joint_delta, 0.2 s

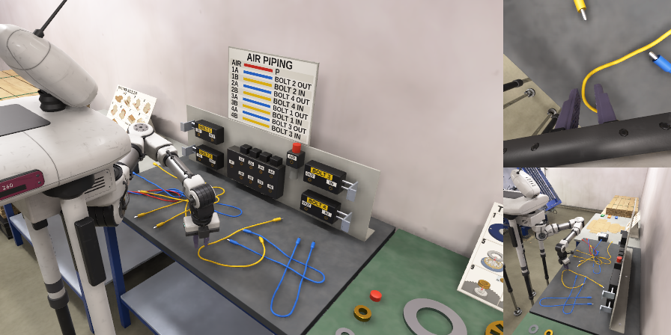R joints -44 100 97 145 -86 -89 -160, 515 -92 891, 10 18 -98, 85 -52 -1, 23. Torso joints 648. Base. Camera -150 -853 1705, 69 57 -46, 65 -76 4

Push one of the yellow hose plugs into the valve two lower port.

R500515446501446481501500 B500500500
